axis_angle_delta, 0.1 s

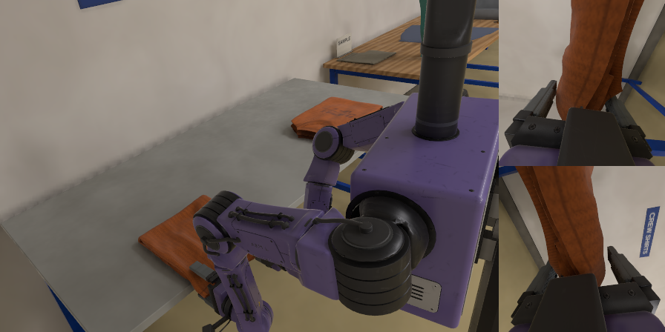R 531 -84 783, 98 -18 -3, 3 -1 100, 94. L 567 116 782, 98 -18 -3, -3 0 -100, 92. Base. Camera -44 611 1557, 53 -68 -50, -83 -55 -13

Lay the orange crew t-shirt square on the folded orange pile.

right position: 0.3 -0.1 0.4; rotation: 0.29 0.96 0.01 0.2
left position: 0.3 -0.1 0.4; rotation: 0.49 0.81 0.33 0.1
